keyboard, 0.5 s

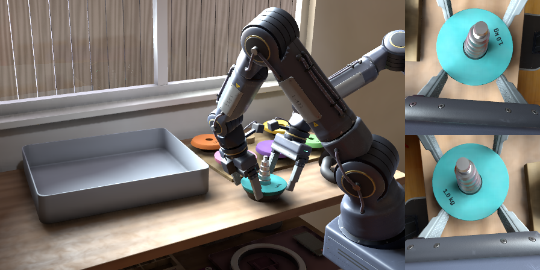R 227 592 1277, -31 93 -18, -49 1 87, 89. L 134 592 1225, 31 93 18, 50 0 -87, 89. Base. Camera 629, 1 34 94, 100 -2 0

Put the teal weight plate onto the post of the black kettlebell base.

R> d9 r5 w6 z17 L> a10 r5 s5 z17
